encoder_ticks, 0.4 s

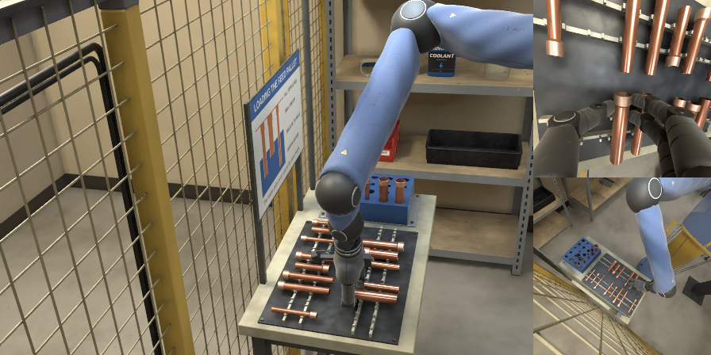R joints 96 8 -128 101 -72 -7 -107, 688 -56 32, 11 -32 -94, 31 -89 33, 20, tips 0 -22 176, 15 22 178, -15 19 178. Torso joints 835. Base. Camera 140 1022 976, 52 -72 -46, -83 -55 -7
3140,2135,596,3202,1232,1970,835,20,0,-22,176,15,22,178,-15,19,178,835,0,0,2048

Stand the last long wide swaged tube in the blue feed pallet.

3164,2143,611,3223,1217,1987,840,5,0,-1,167,15,4,171,-15,3,171,835,0,0,2048
